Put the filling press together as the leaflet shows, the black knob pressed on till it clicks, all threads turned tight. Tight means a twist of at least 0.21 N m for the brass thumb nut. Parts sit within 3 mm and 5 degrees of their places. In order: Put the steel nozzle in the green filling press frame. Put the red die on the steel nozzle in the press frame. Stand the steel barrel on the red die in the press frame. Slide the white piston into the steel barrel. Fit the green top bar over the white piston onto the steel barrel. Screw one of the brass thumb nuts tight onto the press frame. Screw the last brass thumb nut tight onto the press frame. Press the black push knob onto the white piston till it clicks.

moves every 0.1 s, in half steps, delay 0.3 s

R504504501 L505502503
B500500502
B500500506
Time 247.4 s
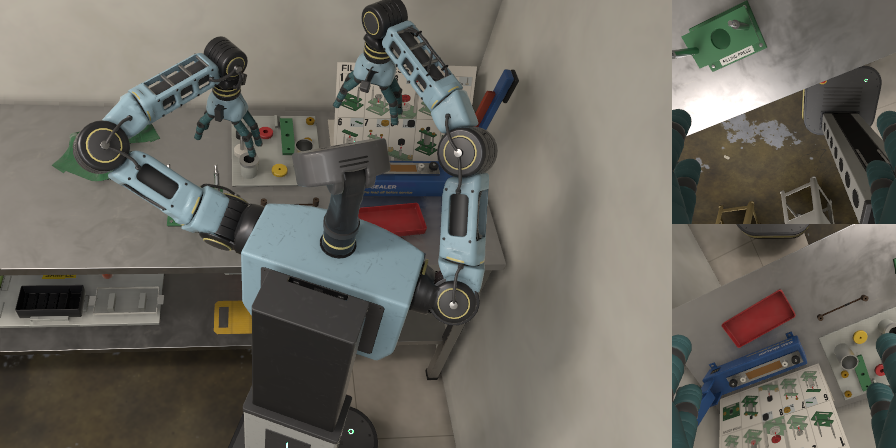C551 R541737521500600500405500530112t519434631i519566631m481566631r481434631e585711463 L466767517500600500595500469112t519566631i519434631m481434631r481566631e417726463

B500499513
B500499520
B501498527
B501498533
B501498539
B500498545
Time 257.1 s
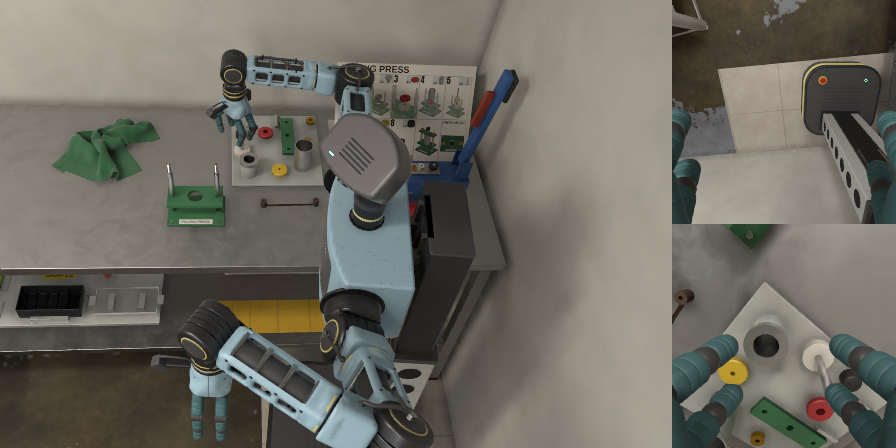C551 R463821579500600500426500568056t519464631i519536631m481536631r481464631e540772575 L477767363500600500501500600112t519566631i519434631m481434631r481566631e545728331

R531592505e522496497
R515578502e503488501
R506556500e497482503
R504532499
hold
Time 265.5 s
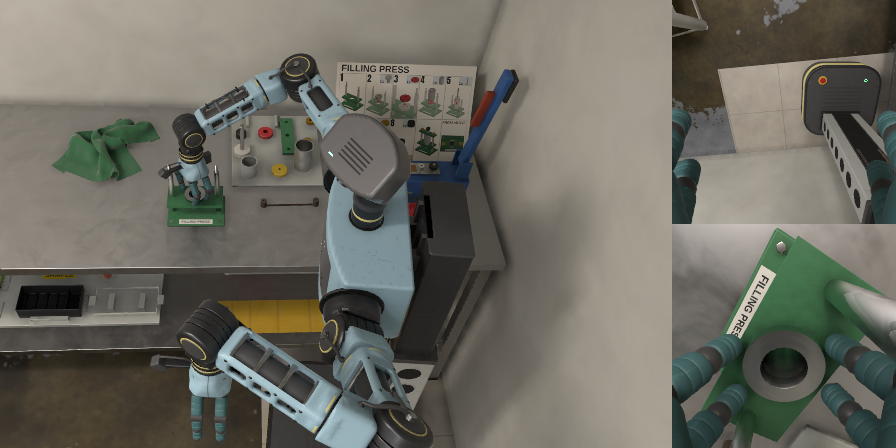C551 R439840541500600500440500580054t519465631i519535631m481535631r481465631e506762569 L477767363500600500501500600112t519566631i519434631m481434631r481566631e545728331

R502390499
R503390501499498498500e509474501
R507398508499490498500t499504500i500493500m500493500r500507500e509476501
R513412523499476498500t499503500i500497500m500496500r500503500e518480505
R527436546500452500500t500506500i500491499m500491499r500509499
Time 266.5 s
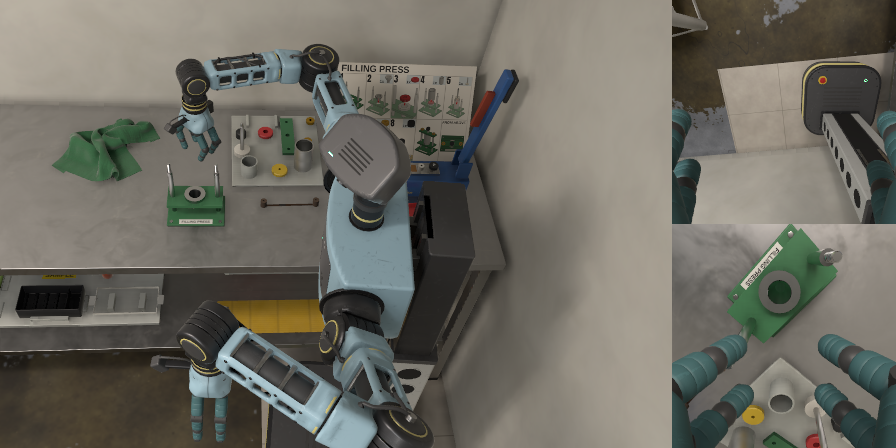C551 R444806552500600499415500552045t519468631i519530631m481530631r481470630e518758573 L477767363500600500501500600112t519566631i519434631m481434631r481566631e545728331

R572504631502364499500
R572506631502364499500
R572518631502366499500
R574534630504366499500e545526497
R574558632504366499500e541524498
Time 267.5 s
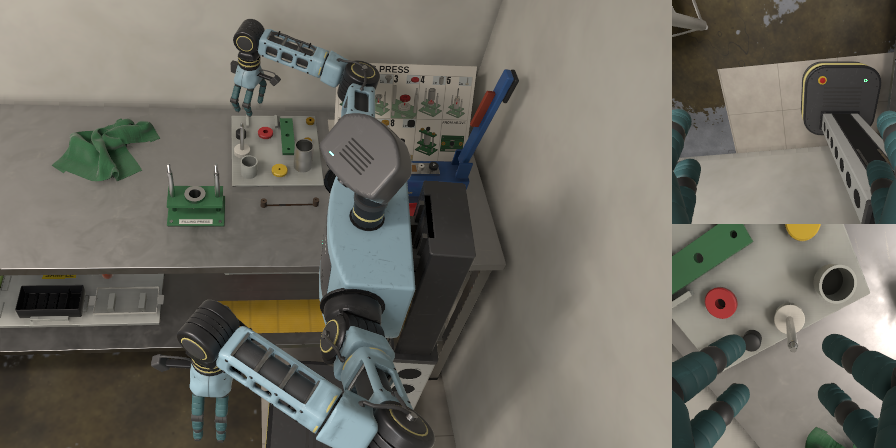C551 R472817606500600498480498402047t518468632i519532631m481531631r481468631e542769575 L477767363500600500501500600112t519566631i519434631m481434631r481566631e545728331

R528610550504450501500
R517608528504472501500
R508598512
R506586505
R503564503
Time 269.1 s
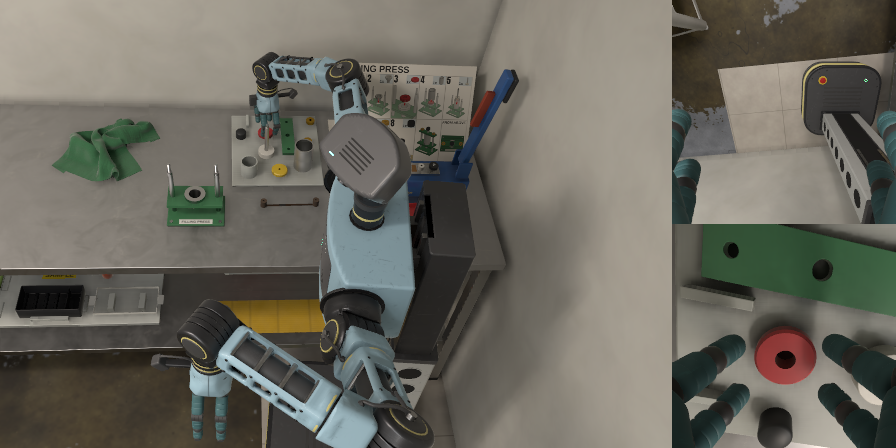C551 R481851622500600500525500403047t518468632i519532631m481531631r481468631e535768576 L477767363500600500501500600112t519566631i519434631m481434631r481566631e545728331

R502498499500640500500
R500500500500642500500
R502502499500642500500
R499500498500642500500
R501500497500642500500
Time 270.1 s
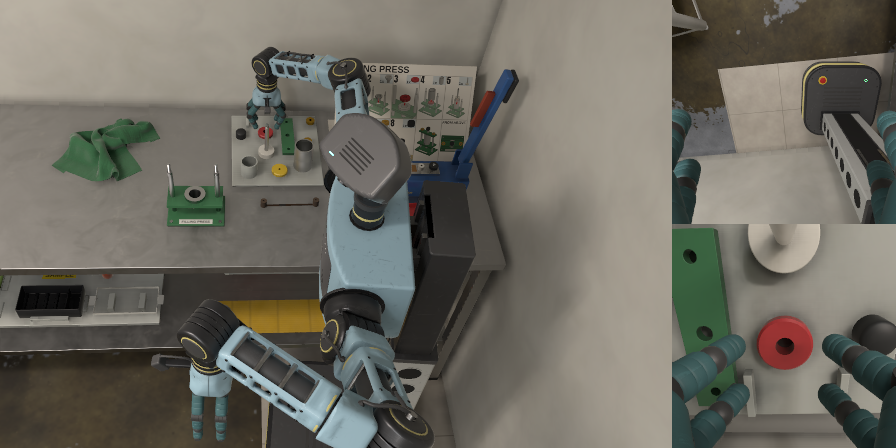C551 R481848622501600500401501510047t518468632i519532631m481531631r481468631e535767576 L477767363500600500501500600112t519566631i519434631m481434631r481566631e545728331

R501526497500604500500
R501526497500574500500
R501518497500542500500
R502510499
hold
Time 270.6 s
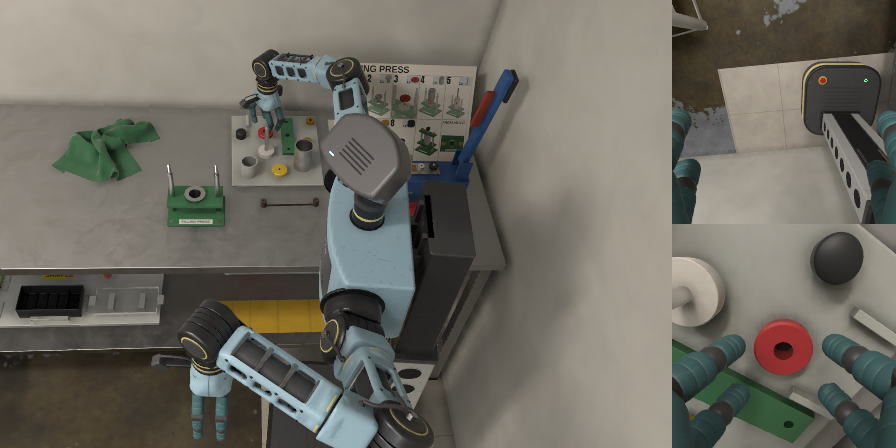C551 R481851622500600500446500584047t518468632i519532631m481531631r481468631e533767576 L477767363500600500501500600112t519566631i519434631m481434631r481566631e545728331

hold
hold
R501506497
R501512497503500501500
R501520497
R501526497t500501499
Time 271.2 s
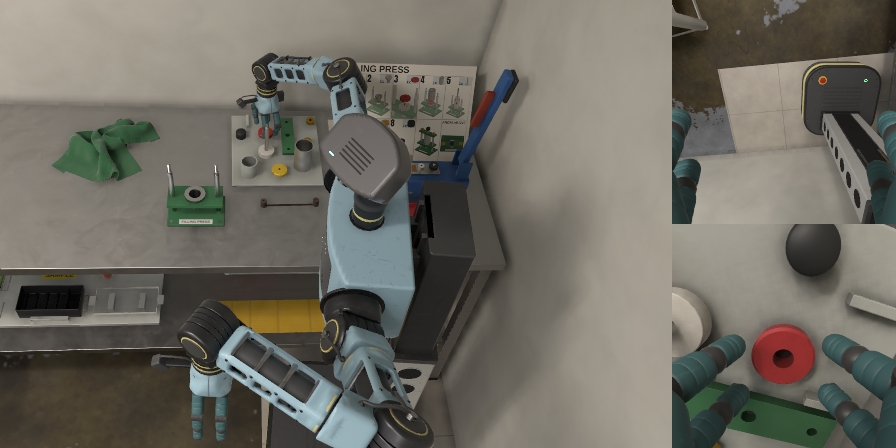C551 R481853622500600499458501591047t518468632i519532631m481531631r481468631e532767575 L477767363500600500501500600112t519566631i519434631m481434631r481566631e545728331

R502526499t500505499i500493500m500494500r500507499
R502522499t500502500i500498501m500498501r500503500
R502514499t500506499i500491499m500491499r500509498
Rt500499500i500501500m500501500r500499500
hold
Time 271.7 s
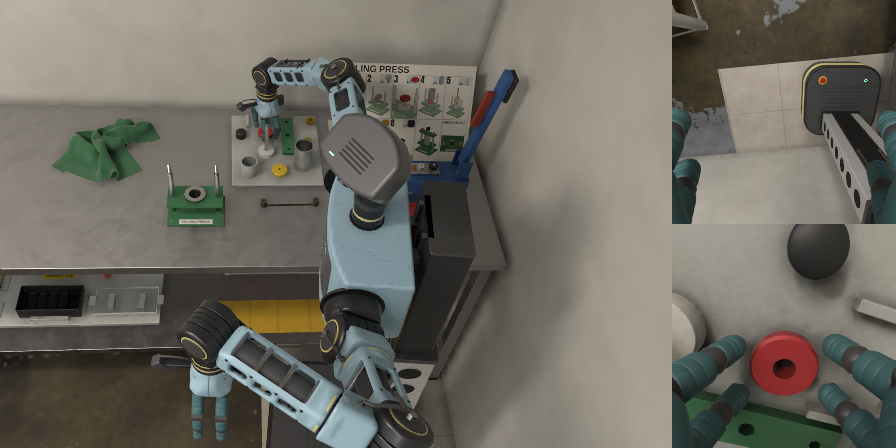C551 R480857622500600500458500591042t518471631i519529631m481529631r481471631e530768575 L477767363500600500501500600112t519566631i519434631m481434631r481566631e545728331

Rt500504501i500496501m500496501r500503501
Rt500504500i500496500m500496500
Rt500505500i500495500m500495500
Rt500501500i500498500m500499500r500505500
Rt500505499i500491498m500491498r500508498
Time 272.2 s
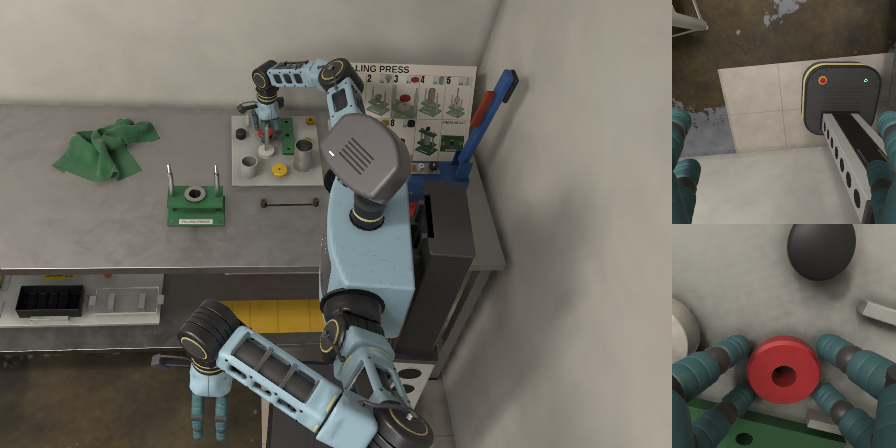C551 R481859622500600500458499591036t518474631i519526631m481526631r481474631e530768575 L477767363500600500501500600112t519566631i519434631m481434631r481566631e545728331

Rt500511497i500483495m500483495r500516495
Rt500516495i500476491m500476491r500523491
hold
hold
R502490499
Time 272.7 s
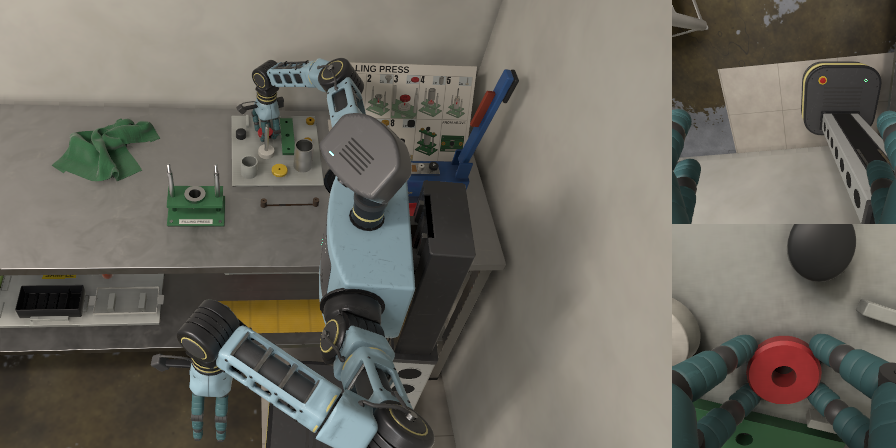C551 R481859622500600500458499591030t519477631i519523631m481523631r481477631e530768575 L477767363500600500501500600112t519566631i519434631m481434631r481566631e545728331

R502476499
R502450499
R501426497
R499406496
R497394490
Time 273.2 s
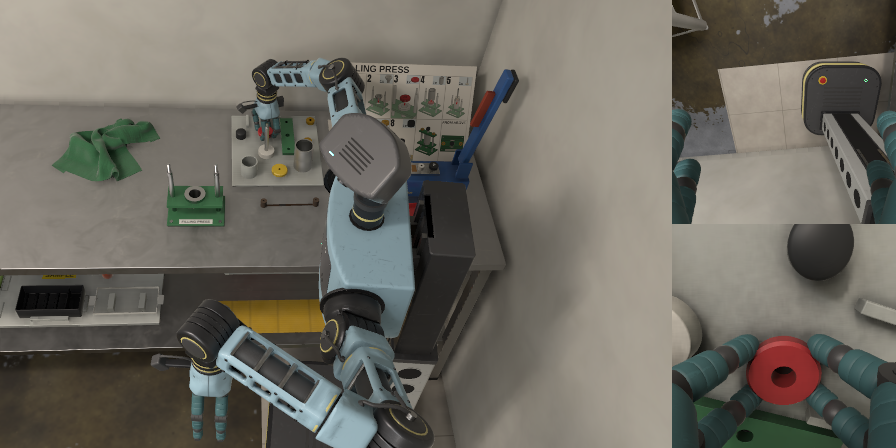C551 R480856622500600500458499591028t519477631i519522631m481522631r481478631e532767575 L477767363500600500501500600112t519566631i519434631m481434631r481566631e545728331

R488388474
R477386453499498498500e532498496
R462384424499496498500e522502497
R450384398499494498500
R439388378500492500500
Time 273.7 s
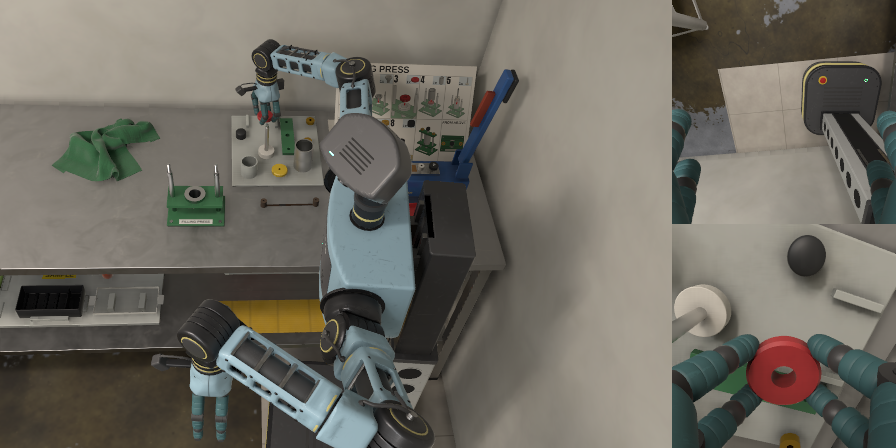C551 R479836619499600501458499591028t519477631i519522631m481522631r481478631e541766575 L477767363500600500501500600112t519566631i519434631m481434631r481566631e545728331

R435396370500492500500
R431416366500492500500
R431440364497492499500
R430466362497492499500
R430486362497492499500
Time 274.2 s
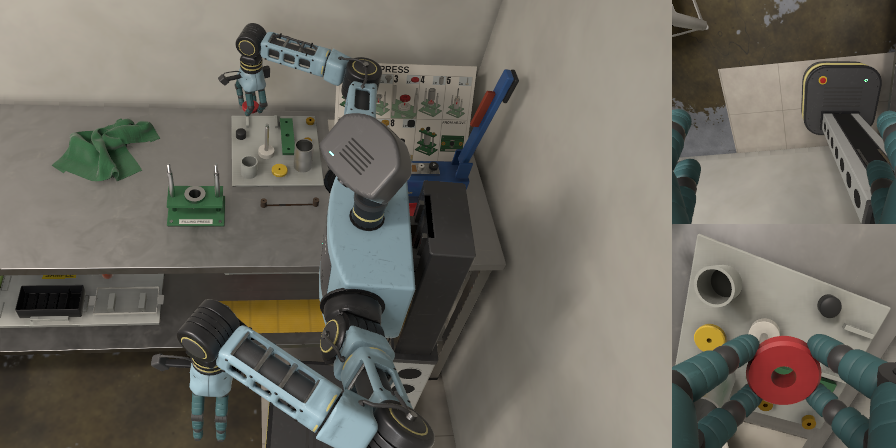C551 R468813598499600501453498589028t519477631i519522631m481522631r481478631e541765575 L477767363500600500501500600112t519566631i519434631m481434631r481566631e545728331

R430496362497492499500
R430500362498492501500
R432504362498492501500
R433510366498492501500e412482481
R442524380e418486477
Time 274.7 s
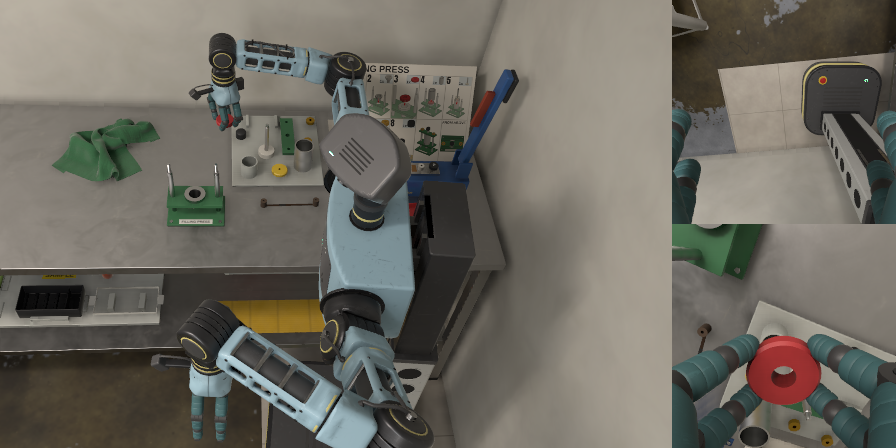C551 R453806570500600501449499586028t519477631i519522631m481522631r481478631e527762575 L477767363500600500501500600112t519566631i519434631m481434631r481566631e545728331

R452542400498494501500e430488478
R468566430
R480584456
R492600480
R499606490
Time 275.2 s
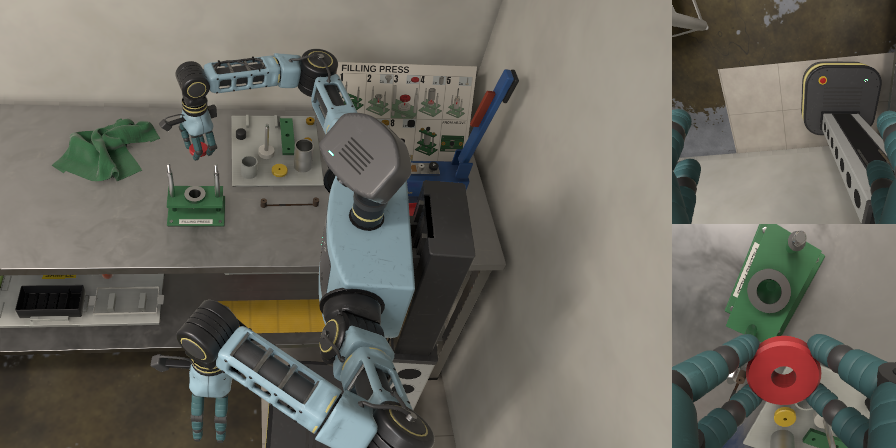C551 R440812544500600501444499583028t519477631i519522631m481522631r481478631e511760571 L477767363500600500501500600112t519566631i519434631m481434631r481566631e545728331

R501602497
R504590499
R502568499
R504548499
hold
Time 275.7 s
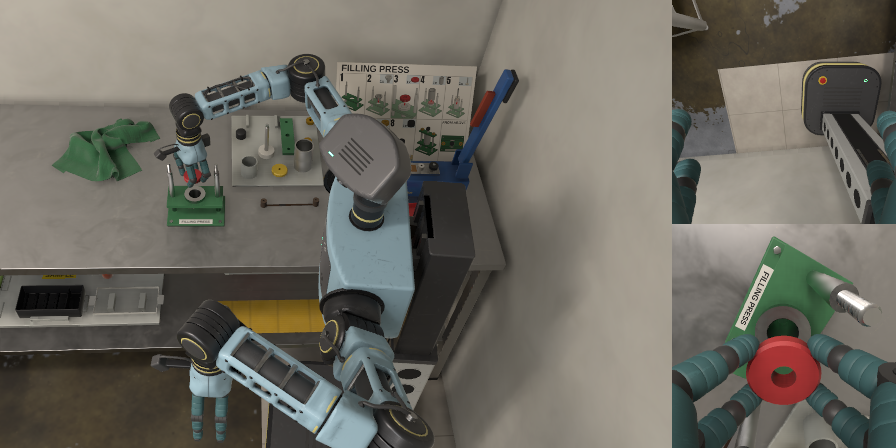C551 R438830541500600501444499583028t519477631i519522631m481522631r481478631e508764570 L477767363500600500501500600112t519566631i519434631m481434631r481566631e545728331

R503512501
hold
hold
hold
R502504499
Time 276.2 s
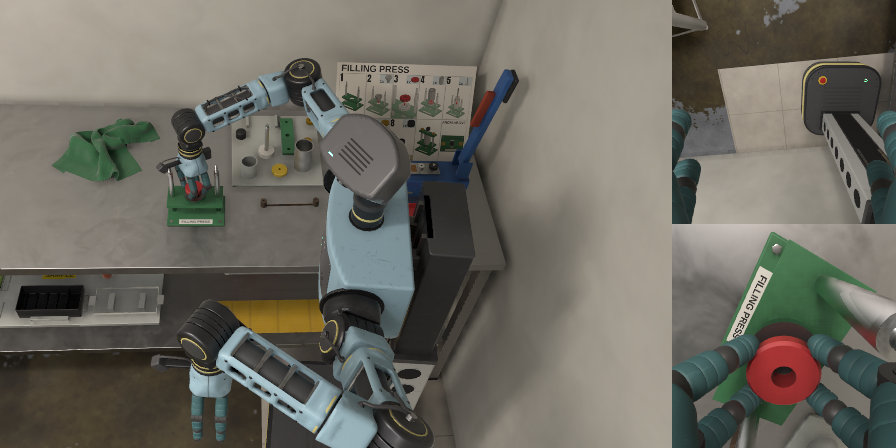C551 R438838541500600501444499583028t519477631i519522631m481522631r481478631e507766569 L477767363500600500501500600112t519566631i519434631m481434631r481566631e545728331

R502508499
R502514499498500501500
R502520499
R502518499
R502516499
hold
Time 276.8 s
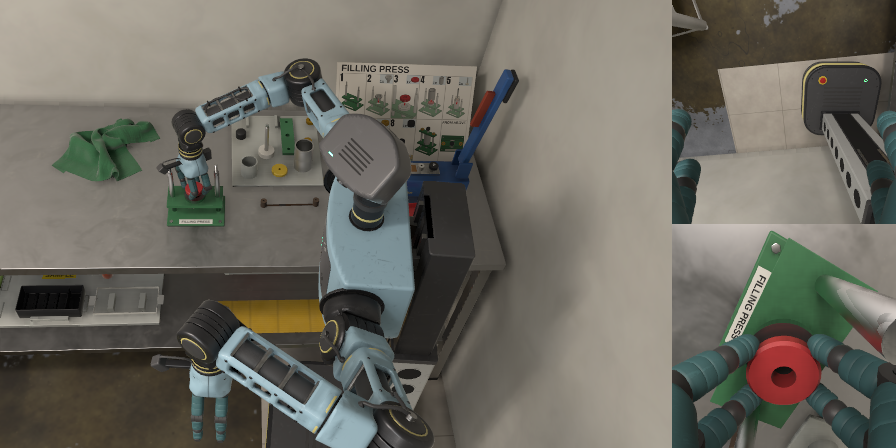C551 R438840541500600500444500583028t519477631i519522631m481522631r481478631e507766569 L477767363500600500501500600112t519566631i519434631m481434631r481566631e545728331

hold
hold
hold
R503504501t500507498i500489497m500489497r500511497
R503502501500500500500t500501500i500501500m500501500r500501500
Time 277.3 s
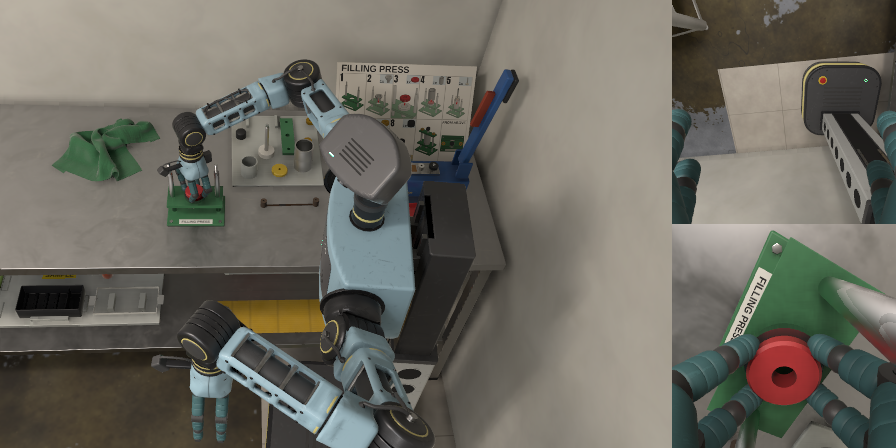C551 R438841541500600500444500583028t519478631i519522631m481522631r481478630e507767569 L477767363500600500501500600112t519566631i519434631m481434631r481566631e545728331

Rt500498500i500502500m500502500r500498500
R502496499t500496500i500504500m500504500r500496500
R502488499t500493500i500506500m500506500r500493500
R502478499t500493500i500507500m500507500r500493500
R502456499t500496500i500504500m500504500r500495500
R502436499r500498500
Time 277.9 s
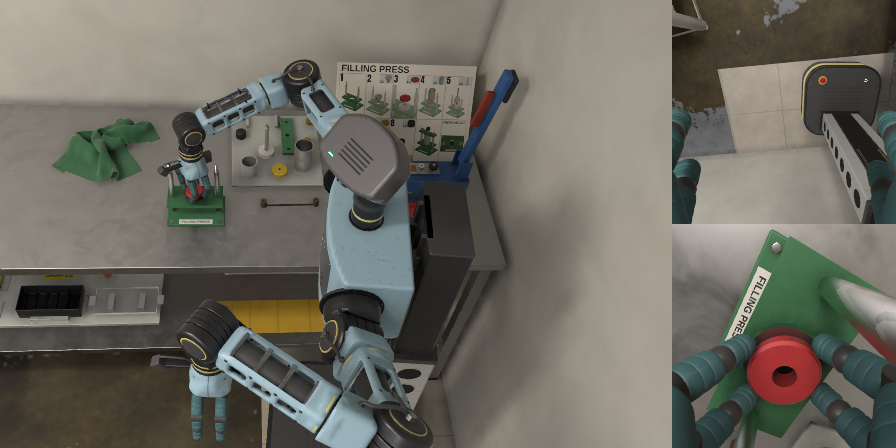C551 R438841541500600500444500583037t519473631i519527631m481527631r481474631e507767569 L477767363500600500501500600112t519566631i519434631m481434631r481566631e545728331

R502414499
R502402499e508472504 Le496498501
R505396503
R511394507t500494500i500506500m500506500r500494500
R525396520
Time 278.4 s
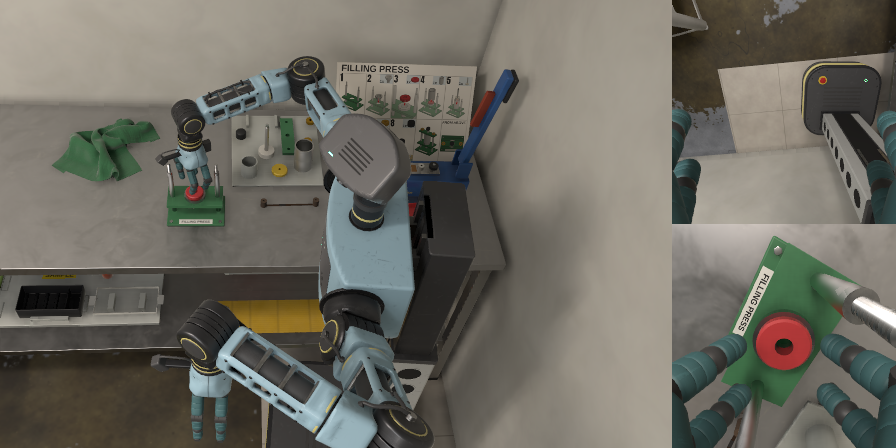C551 R439827541500600500444500583045t519469631i519531631m481530631r481469631e509764570 L477767363500600500501500600112t519566631i519434631m481434631r481566631e545728331

R542400533i500505500
R565416553
R586438570
R602462579
R610484585
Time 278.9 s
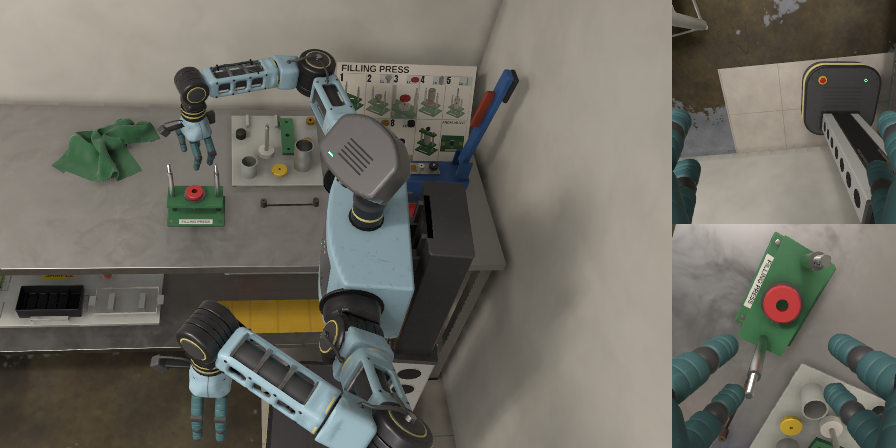C551 R444805546499600500444500583056t519464631i519536631m481536631r481464631e516760573 L477767363500600500501500600112t519566631i519434631m481434631r481566631e545728331

R614506586
R616524585e620534494
R618546583e621538486
R619566580
R623586579
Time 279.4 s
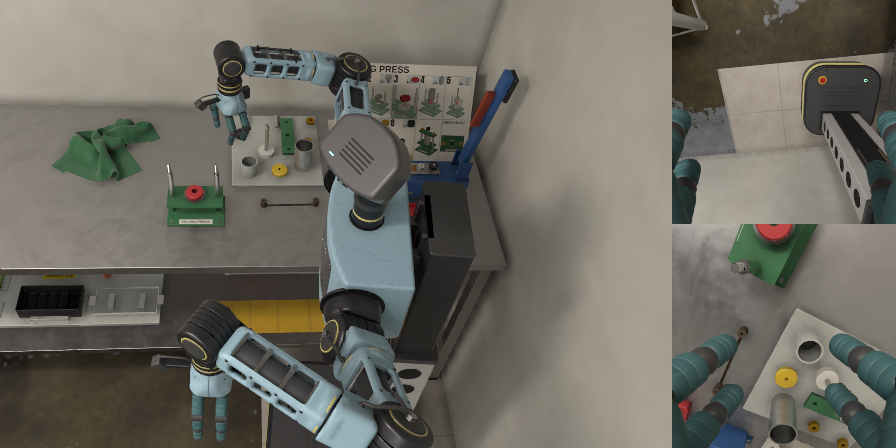C551 R466802563499600500444500583056t519464631i519536631m481536631r481464631e540764576 L477767363500600500501500600112t519566631i519434631m481434631r481566631e545728331

R624598577
R624602575e611524447
R622602571
R611592562
R598582553
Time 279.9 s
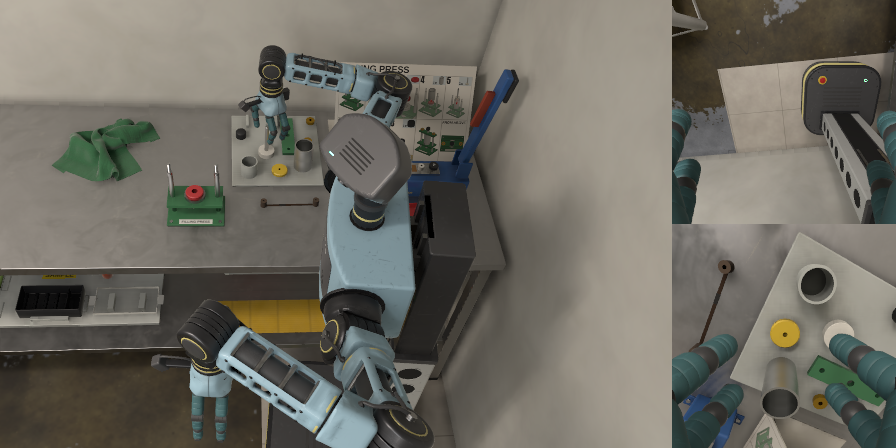C551 R491819580499600499444500583056t519464631i519536631m481536631r481464631e566771568 L477767363500600500501500600112t519566631i519434631m481434631r481566631e545728331

R573560538
R550542526
R527524513
hold
hold
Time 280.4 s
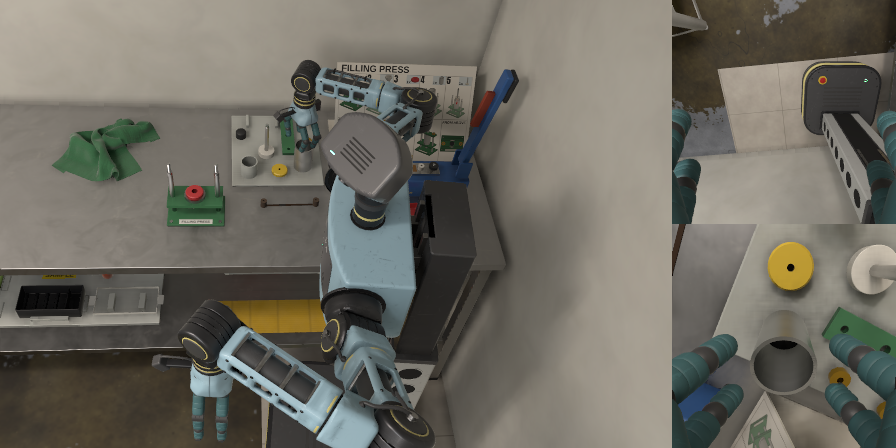C551 R509834591500600499444500583056t519464631i519536631m481536631r481464631e579773560 L477767363500600500501500600112t519566631i519434631m481434631r481566631e545728330

hold
R500500500
Re500506500
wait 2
R500508500
R500516500
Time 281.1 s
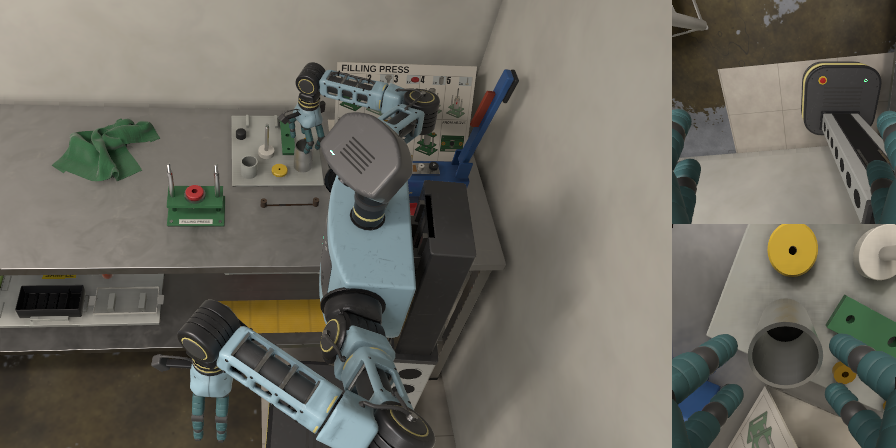C551 R511835592500600500444500583056t519464631i519536631m481536631r481464631e579773559 L477767363500600500501500600112t519566631i519434631m481434631r481566631e545728331

R500528500
R499536498502500499500t500501500i500499500m500499500r500501500
R499534498t500507500i500490499m500490499r500510499
R499528498t500501500i500499500m500499500r500501500
R500516500t500509499i500486498m500486498r500514498
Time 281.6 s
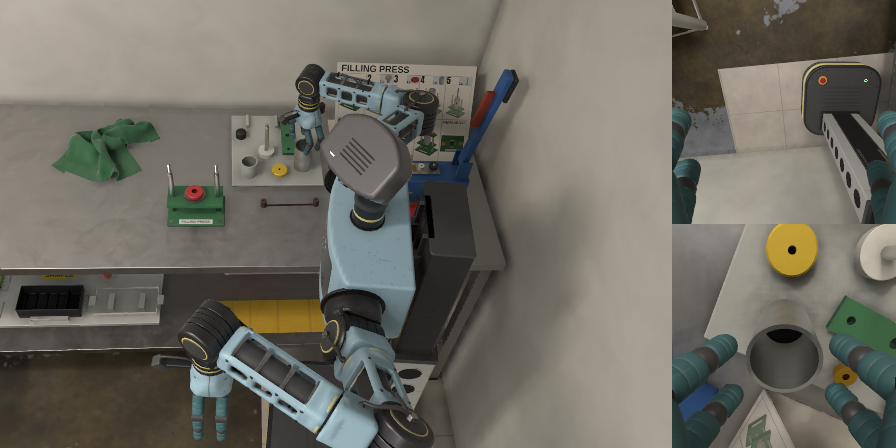C551 R511838592500600500444500583056t519464631i519536631m481536631r481464631e579774559 L477767363500600500501500600112t519566631i519434631m481434631r481566631e545728331

Rt500499500i500502500m500502500r500498500
hold
Rt500503500i500495500m500495500r500505500
Rt500515497i500477495m500478495r500523495
Rt500525493i500464487m500464487r500536487
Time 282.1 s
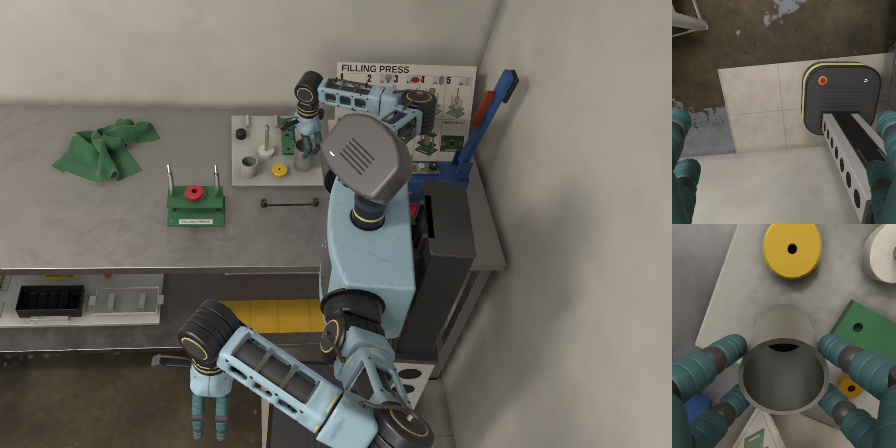C551 R511842592500600501444500583045t519469631i519530631m481530630r481470630e579774560 L477767363500600500501500600112t519566631i519434631m481434631r481566631e545728331

Rt499525491i500462483m500463483r500538483
hold
Rt499523492m500465484
hold
hold
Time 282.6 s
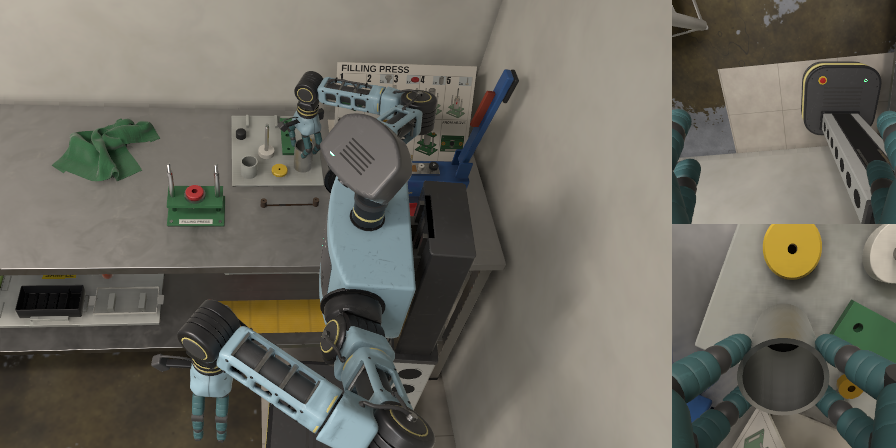C551 R511842592500600501444500583037t519473630i519527631m481526630r481473631e579774560 L477767363500600500501500600112t519566631i519434631m481434631r481566631e545728331

hold
hold
R500502500
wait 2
R500494500
R497482499
R487460493e495498504
R474440483e492500507
R451416469
R428404457
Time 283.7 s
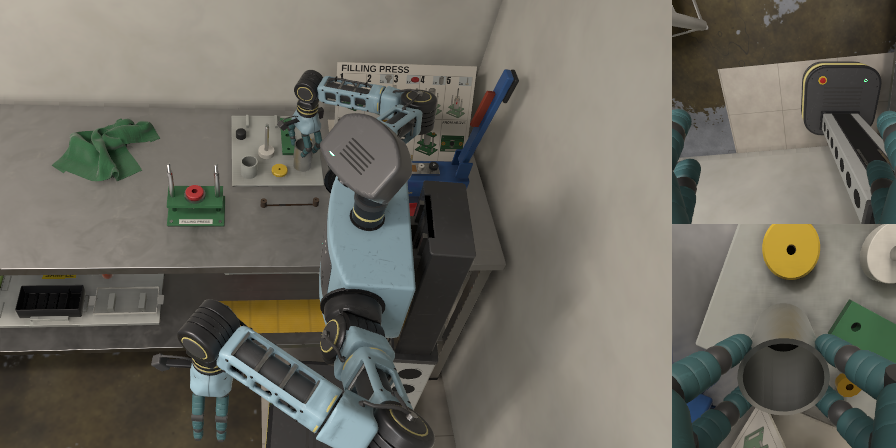C551 R510840592500600500444500583037t519473630i519527631m481526631r481473631e579773560 L477767363500600500501500600112t519566631i519434631m481434631r481566631e545728331

R408396447
R394396436e417490551
R388396430
R387396426
R387396424
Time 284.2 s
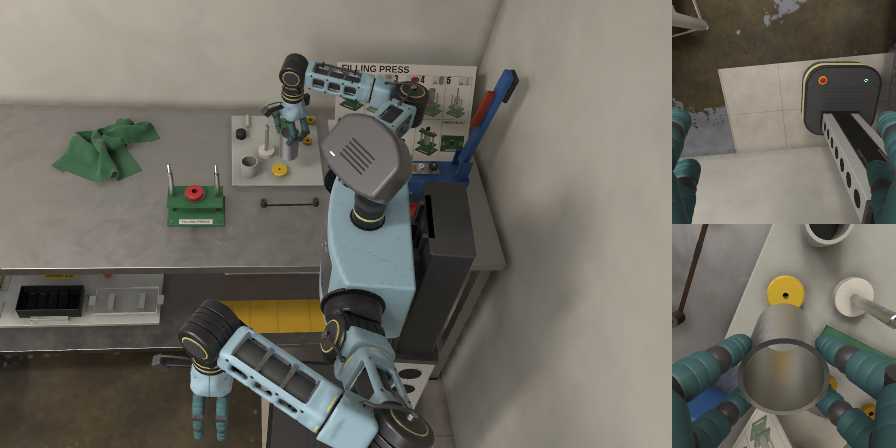C551 R495820583500600501444500583037t519473630i519527631m481526631r481473631e569771566 L477767363500600500501500600112t519566631i519434631m481434631r481566631e545728331

R388396424
R390398421
R391402419
R395414417
R396434415
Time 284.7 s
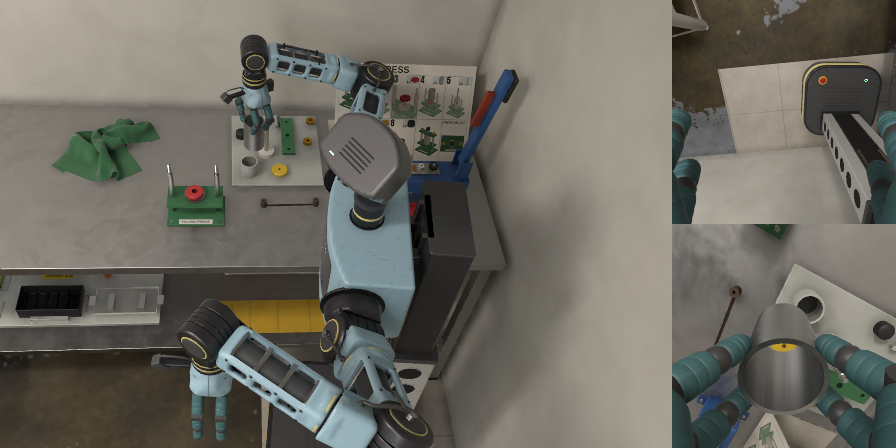C551 R471798568501600501444500583037t519473630i519527631m481526631r481473631e544765575 L477767363500600500501500600112t519566631i519434631m481434631r481566631e545728331

R399470416
R403506417
R414544426
R431570440
R453588458e467506487
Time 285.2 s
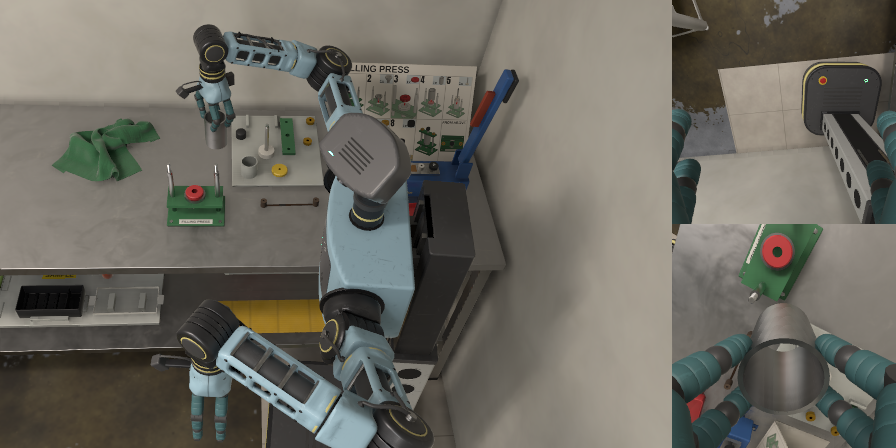C551 R449787550501600501444500583037t519473630i519527631m481526631r481473631e517758573 L477767363500600500501500600112t519566631i519434631m481434631r481566631e545728331

R473594475
R490598488
R499596496
R503590501
R504576501
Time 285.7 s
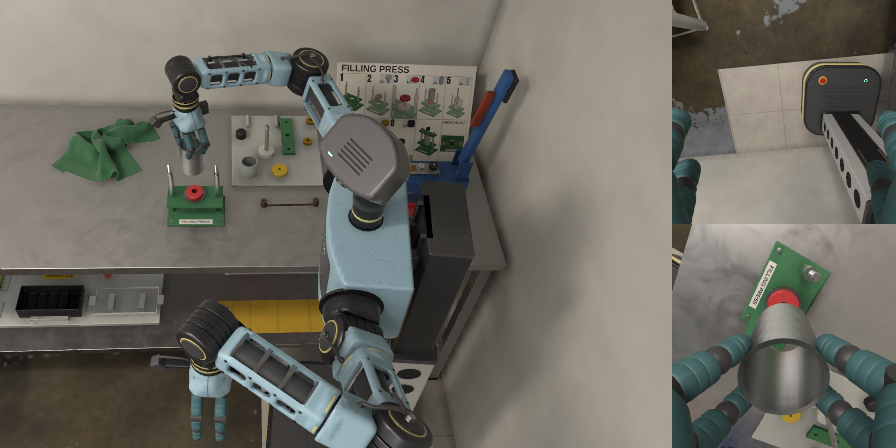C551 R438804541501600501444500583037t519473630i519527631m481526631r481473631e508759570 L477767363500600500501500600112t519566631i519434631m481434631r481566631e545728331

R504556501
R504538501t499522493i501463482
hold
hold
hold
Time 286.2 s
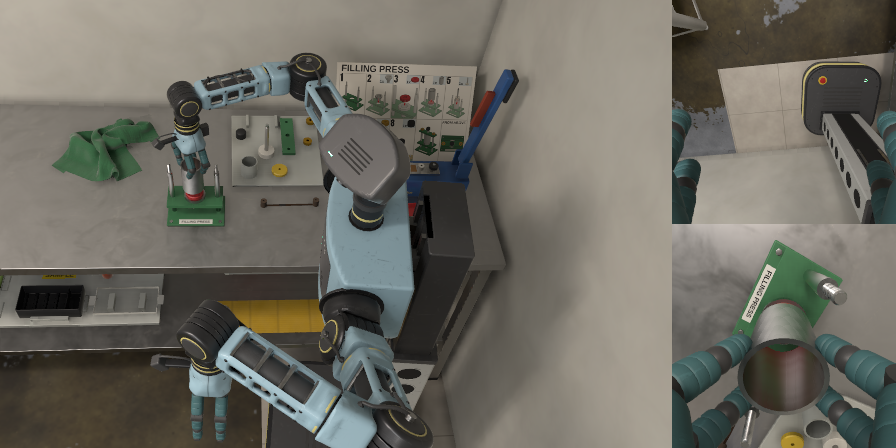C551 R438819541500600501444500583037t519473630i519527631m481526631r481473631e509762570 L477767363500600500501500600112t519566631i519434631m481434631r481566631e545728331

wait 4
R504498499
hold
hold
hold
R502502499
R504506501498500501500
R504512501
R504516501
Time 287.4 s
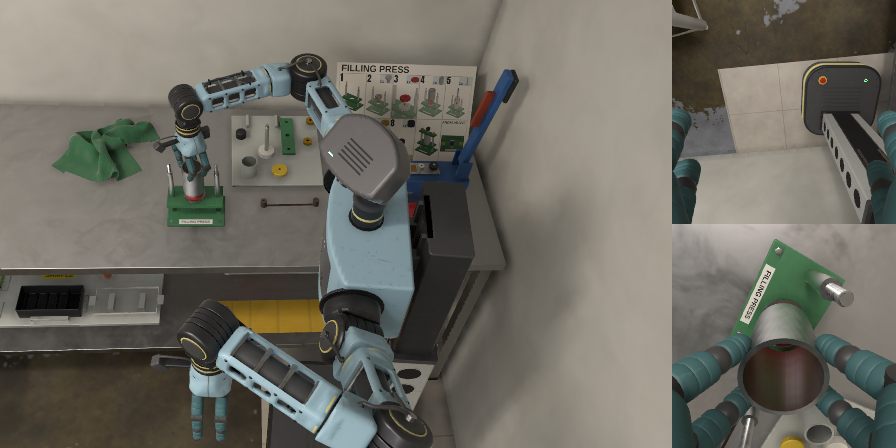C551 R438820541500600501444500583037t519473630i519527631m481526631r481473631e509763570 L477767363500600500501500600112t519566631i519434631m481434631r481566631e545728331

R502520499
R502520499
R502516499
R504512499
hold
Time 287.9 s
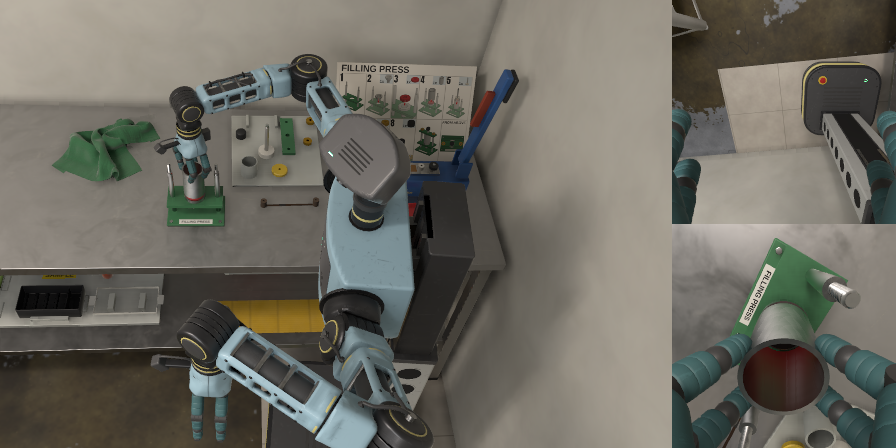C551 R439823541500600500444500583037t519473630i519527631m481526631r481473631e509764570 L477767363500600500501500600112t519566631i519434631m481434631r481566631e545728331

hold
hold
hold
R501502502t499516496i501471489m501472489r501529489
Rt500506499i500490498m500490498r500510498
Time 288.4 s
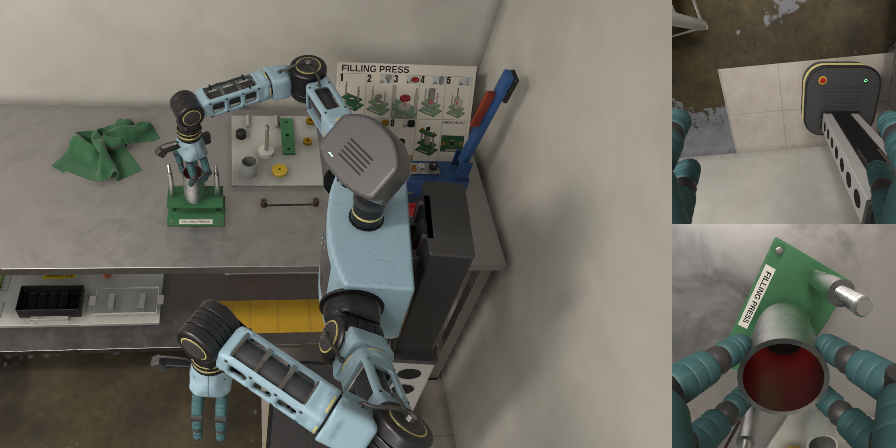C551 R439825541500600500444500583037t519473630i519527631m481526631r481473631e509764570 L477767363500600500501500600112t519566631i519434631m481434631r481566631e545728331

Rt500499500i500501500m500501500r500499500
Rt500497500i500503500m500503500r500497500
Rt500496500i500505500m500505500r500496500
Rt499494500i500507500m500508500r500494500
Rt499493500r500494500
Rt499497501r500496500
Rm500502500
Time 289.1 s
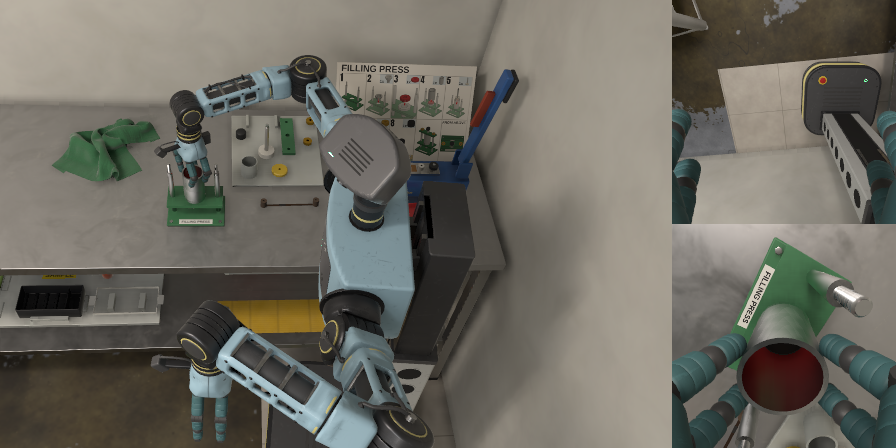C551 R439825541500600500444500583048t519468630i519532631m481531631r481468631e509764570 L477767363500600500501500600112t519566631i519434631m481434631r481566631e545728331

hold
R502498499
R502490499
R502478499
R504454501
R508432506t500506500i500494500m500494500r500506500
